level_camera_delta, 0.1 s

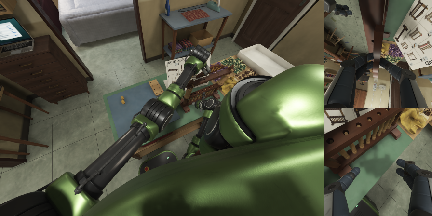R 306 712 422, 37 79 48, 93 -27 -26, 83, tips 0 -50 145, 12 50 147, -12 50 147. L 285 506 555, 62 77 16, -39 12 91, 6, tips 0 10 144, 12 -13 147, -12 -13 146. Base. Head -26 61. Camera 853, 0 88 48, 100 0 0

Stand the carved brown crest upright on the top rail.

R500500500500500500501t500500500i500500500m500500500 L504500494502502499494t500470482i500528486m500526487 B500500500 E500500
